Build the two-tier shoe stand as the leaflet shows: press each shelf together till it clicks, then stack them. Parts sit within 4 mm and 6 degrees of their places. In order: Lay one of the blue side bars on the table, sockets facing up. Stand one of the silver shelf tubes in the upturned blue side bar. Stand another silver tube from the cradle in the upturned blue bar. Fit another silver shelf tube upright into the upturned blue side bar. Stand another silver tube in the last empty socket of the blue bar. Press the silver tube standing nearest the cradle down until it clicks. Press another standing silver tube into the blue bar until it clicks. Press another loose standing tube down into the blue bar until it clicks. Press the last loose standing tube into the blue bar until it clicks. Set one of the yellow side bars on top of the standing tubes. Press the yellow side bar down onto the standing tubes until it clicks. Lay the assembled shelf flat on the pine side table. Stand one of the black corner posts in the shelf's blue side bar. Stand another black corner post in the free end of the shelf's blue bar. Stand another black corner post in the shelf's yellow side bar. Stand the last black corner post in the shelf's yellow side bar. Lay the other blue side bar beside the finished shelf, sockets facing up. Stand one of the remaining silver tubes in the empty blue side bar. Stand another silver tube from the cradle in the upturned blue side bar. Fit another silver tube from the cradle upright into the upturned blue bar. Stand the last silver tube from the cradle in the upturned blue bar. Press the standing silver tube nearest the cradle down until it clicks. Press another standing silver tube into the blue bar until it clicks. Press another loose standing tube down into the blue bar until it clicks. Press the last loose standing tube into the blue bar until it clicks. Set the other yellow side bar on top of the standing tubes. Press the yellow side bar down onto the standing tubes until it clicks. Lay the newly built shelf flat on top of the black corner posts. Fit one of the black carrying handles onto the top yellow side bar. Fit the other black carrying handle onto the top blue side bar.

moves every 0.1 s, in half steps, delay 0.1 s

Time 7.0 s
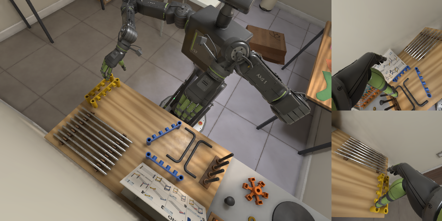C563 R454696401494600494427492432096t515488623i521606624m504606625r487607622l472604602e468656498 L538632324501600500573499568096t515512623i521394624m504394625r487393622l472396602e620617317

hold
hold
R503496500
R504494502
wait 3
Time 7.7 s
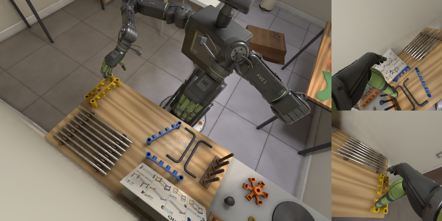C563 R454695401494600494427492432096t515488623i521606624m504606625r487607622l472604602e468656498 L538632324501600500573499568096t515512623i521394624m504394625r487393622l472396602e620617317

B502499505
B509495519
B518490537
R494502497 B525486551
